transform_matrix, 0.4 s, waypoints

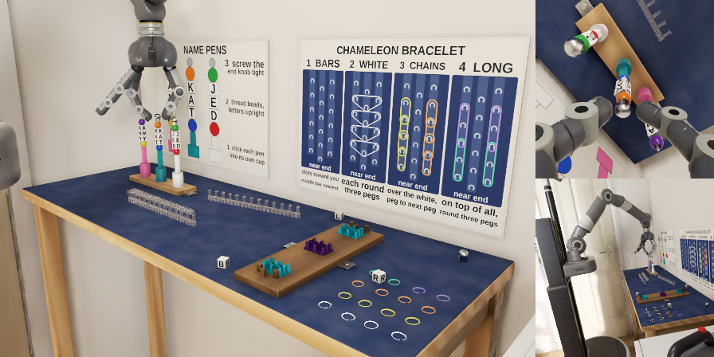R 638 200 186, 0 0 -100, -71 70 0, 21, tips 0 -24 176, 30 123 159, 0 21 178, -30 125 157. Base. Camera -156 -706 336, 78 57 -26, 59 -81 0
matrix: -0.704 -0.710 0.002 0.638 -0.710 0.704 -0.001 0.200 -0.001 -0.002 -1.000 0.186; gripper: 0.021; thumb: 0.000 -0.024 0.176; index: 0.030 0.123 0.159; middle: 0.000 0.021 0.178; ring: -0.030 0.125 0.157
base: 0.000 0.000 0.000

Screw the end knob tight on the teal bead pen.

matrix: -0.710 -0.704 0.001 0.638 -0.704 0.710 -0.001 0.198 -0.001 -0.001 -1.000 0.185; gripper: 0.010; thumb: 0.000 -0.018 0.176; index: 0.030 0.124 0.157; middle: 0.000 0.016 0.178
base: 0.000 0.000 -0.001
